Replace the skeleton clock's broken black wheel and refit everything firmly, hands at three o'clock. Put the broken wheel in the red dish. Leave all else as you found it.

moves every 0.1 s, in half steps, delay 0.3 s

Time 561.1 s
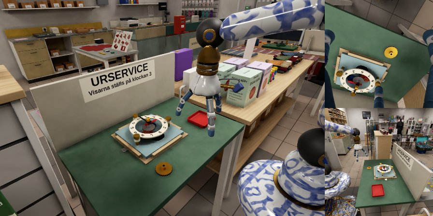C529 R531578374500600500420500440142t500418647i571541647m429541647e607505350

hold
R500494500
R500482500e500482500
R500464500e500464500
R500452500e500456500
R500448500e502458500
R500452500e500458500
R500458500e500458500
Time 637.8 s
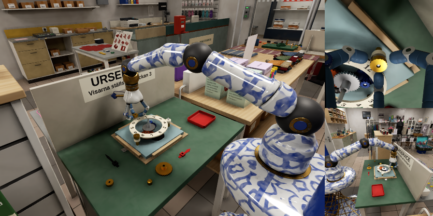C529 R463618444499600499559502581038t500473632i523513632m476513633e528537399

R502498500t500504500i498499500m503499499
R502500498500504500500t500506500i496498500m505498499
R502500498502508500500m505498500
Rt500503500i496497500m504498500
R500500500500502500500t500502500i496497500m504497500
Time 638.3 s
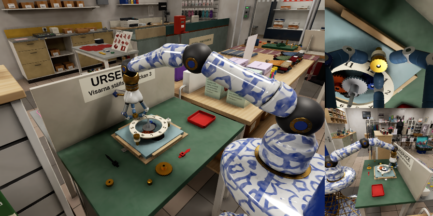C529 R463618444499600499568502573037t500474632i523513632m477513633e527537398

Rt500502500
R500500500500494500500t500498500i499500500m500499500
R500500500500456500500t500501498i496498497m504498497
R500500500500418498500t500506496i489494493m511494493
R502500500500398498500t500512493i484490487m516491488
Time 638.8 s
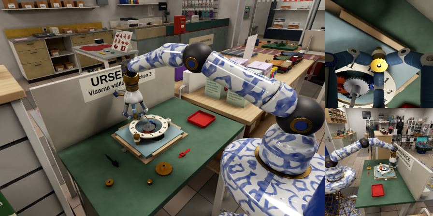C529 R463618444499600500571501571024t500480632i517510633m483510632e527537398

R500498498500394500500
R500498498500396500500m514492490
R502498498500396500500i486490489
R502500498500394500500t500509495m513492491
R502500498500394500500t500508495i487490490m512493491
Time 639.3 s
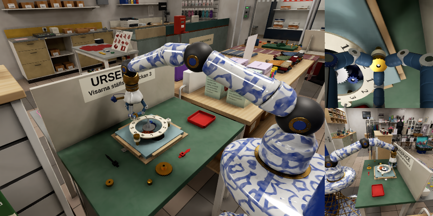C529 R463618444499600500508500600020t500481631i515510631m485509631e529537400

R502500500498394500500i488491491m512493492
R502500500498394500500t500507496m511493492
R502500500500396500500i489491491
R502500500500394500500i489491492m510494493
R502500500500394500500
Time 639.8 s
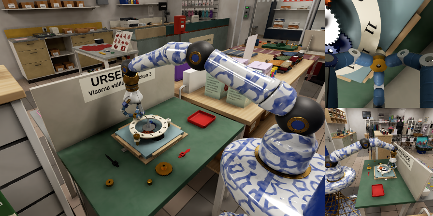C529 R463618444499600500429499570020t500481631i515510631m485509631e531537404

R502500500500396500500t500506496
R504500499500396500500i490492492
R504500499500394500500
R502500502500394500500
R502500502500396500500
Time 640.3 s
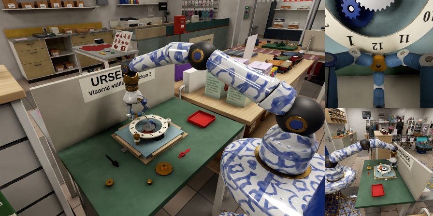C529 R463618443499600500402499479020t500481631i515510632m485509631e533538408

R502502502500396500500
R502502502500394500500
R502502502500394500500
R502502502500396500500t500508496i489491492m511494493
R502502502500396500500
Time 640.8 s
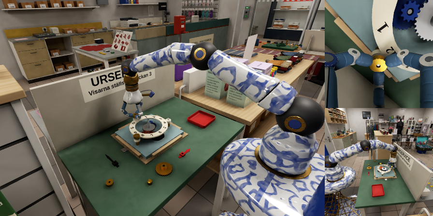C529 R463618443499600500462499407020t500481631i515510631m485508631e535539411

R502502502500394500500
R500502502498394500500
R500502502498402500500
R500502502500438500500
hold
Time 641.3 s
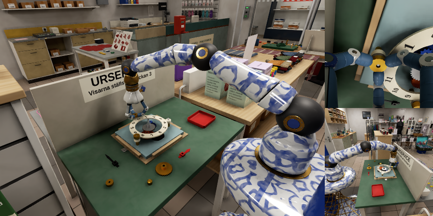C529 R463618443499600500564500423020t500481631i515510631m485508631e537540414

hold
hold
R500502500500506500500t500504498i495495496m506497497e505504507
R500502500500512500500t500499500i499500500m501500500e507502505
R500502502498514500500i500501500m499500500
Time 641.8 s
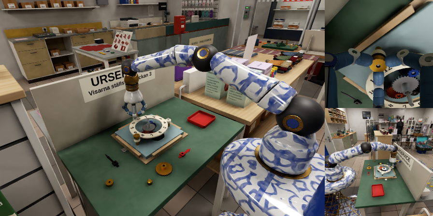C529 R463618443499600500592501460020t500481631i515510631m485508631e538542416

R500502500498516500500t500498500i501501500m498501500
R500502500500532500500t500498500i502501500m498501500
R500500500500552500500t500497500i503501500m498501500
R500498500500580500500t500495500i506503500m494503500
R500498500500602498500t500496501i506502501m493504501
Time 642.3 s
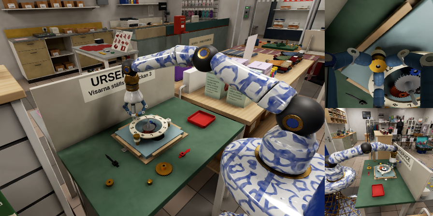C529 R463618443499600499588500452023t500479631i515511632m484509631e538542417

R500498500500614498500t500497501m495503501
R500498500500616500500
R500498500500614500500t500499501
R500498500500614498500i501500500
R498498500500616498500
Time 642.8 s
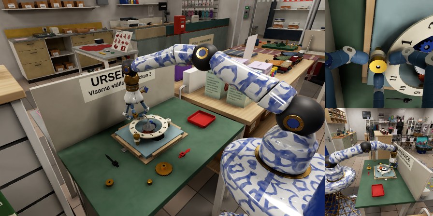C529 R463618443499600499539500408035t500474631i521513632m477513632e537540414

R500498500500616500500
R500500500500616500500
R500500500498616498500
R500498500498616498500
R502498500500616500500
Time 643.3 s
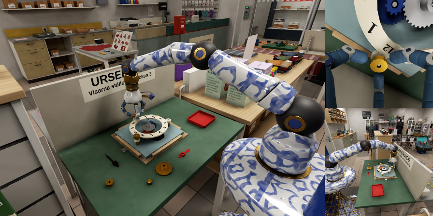C529 R463618444499600500430499429038t500473633i523513632m476513632e535538410

R502498500500614500500
R500500500500614500500
R498500500500616498500
R500498498500616498500
R500500500500616500500
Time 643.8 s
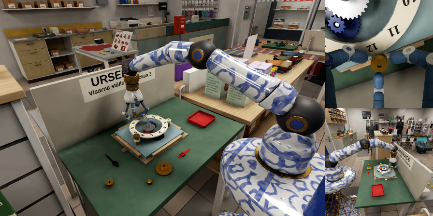C529 R463618443499600499404499528038t500473633i523513632m476513632e533537406

R500500502500616500500
R500500500500616500500
R500498500500614500500
R500498498500614500500
R502500500500608500500
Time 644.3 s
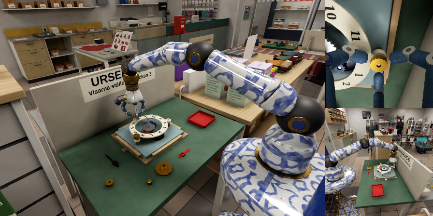C529 R463618444499600499480501598038t500473633i523513632m476513632e530537402

R500500500500568500500
R500498500500524500500
hold
hold
R500500500500500500500t500503500i498499500m502499500
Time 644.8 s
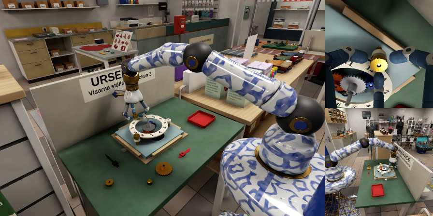C529 R463618444499600499564502577038t500473633i523513632m476513632e528537399

R502500500500504500500t500505500i496498500m504498500
R502502500502508498500t500505500
Rt500504500i496498500m504498500
R500500500500502500500t500503500i496497500m504498500
Rt500503500m504498500
R500500500500494500500t500499499i499499499m501499499
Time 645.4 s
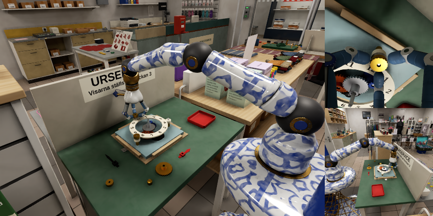C529 R463618443499600499570501572031t500477633i520512633m479512632e528537398

R500500500500458500500t500504497i493496496m506496496
R500500500500418500500t500506496i490494493m509495494
R500500500500398500500t500508496i489493493m510494494
R500500498500396500500t500508496i488492492m511494494
R502498498500396500500t500508495i487492490m512494492
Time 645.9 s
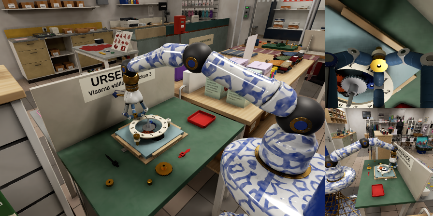C529 R463618444499600500561501579023t500480632i516510632m483509631e528537399

R502500500498394500500t500509494i486491489m513493491
R502500500498394500500t500508495i487491490
R502500500500394500500i488491491m511493493
R502500498500396500500t500507496i488492492m510494494
R502500500500396498500t500506496i489492492
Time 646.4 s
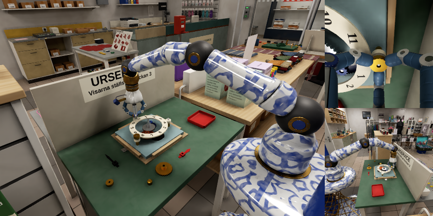C529 R463618444499600500470500595020t500482631i515510632m485509631e530536402

R502500500500394498500i490492492m509495494
R502500500500394500500t500505497i490493493
R502500500500396500500i491493493m509495495
R502502500500396500500
R502502500500396500500m508496495
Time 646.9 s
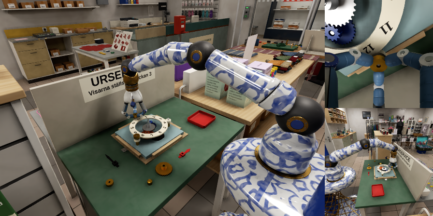C529 R463618444499600500404499528020t500482631i515510632m485509631e532537406

R502500500500394498500
R502502502500394498500
R502502502500396500500
R502502502500396500500t500506497i490492493m509495495
R502502502500396500500
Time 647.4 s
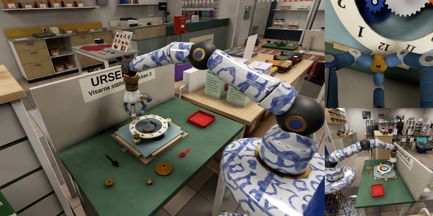C529 R463618443499600500423499436020t500482631i515510632m485509631e534538409

R502502502500394500500
R502502502500394500500
R502502502500394500500
R500502502500396500500
R500502502498396500500
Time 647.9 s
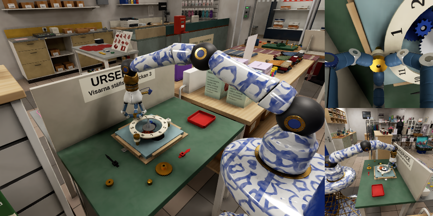C529 R463618443499600500510500401020t500482631i515510631m484509631e536540412

R500502502498402500500
R500498502500438500500
R500496502500478502500
hold
R500498500500500500500t500505497i492494494m508497496
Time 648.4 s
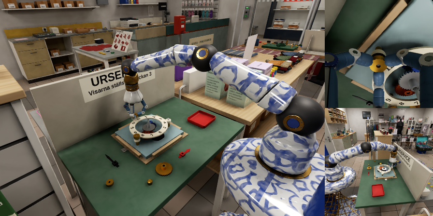C529 R463618443500600499587500451020t500482631i515509631m485509631e537542415

R500498500i492493494m509496495
Rt500504498i493494495m507497496
R500496500t500503498i495495496m504498497
R500482502i494495495m505497497
R500468498500504500500i495496496m504498498
